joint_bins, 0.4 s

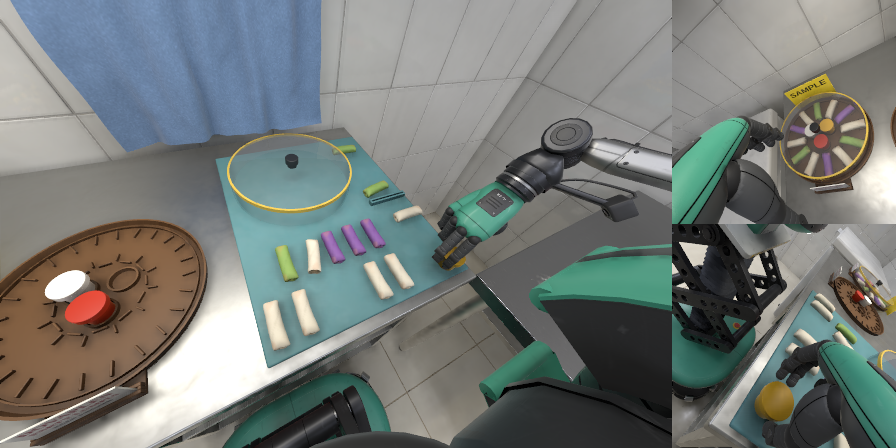R joints 82 119 -78 126 132 -79 -95, 269 -372 48, -1 0 -100, -10 100 0, 48, tips 15 15 124, 24 79 126, 6 78 125, -10 41 64, -22 41 57. L joints 120 109 -57 119 91 -102 27, 337 480 299, 0 0 -100, -94 -33 0, 96, tips 15 12 123, 21 -106 124, 4 -106 125, -13 -107 122, -28 -104 102. Torso joints 155. Base. Head -26 38. Camera 180 -38 387, 53 -34 -77, -43 -90 11

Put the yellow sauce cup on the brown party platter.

130 129 133 127 131 122 130 128 128 128 128 128 128 128 128 128 128 128 128 129 128 127 129 128 128 128 128 128 128 128 255 128 128 128 128 128 128 128 128 128 128 128 128 128 128 128 128 128 128 128 128 128
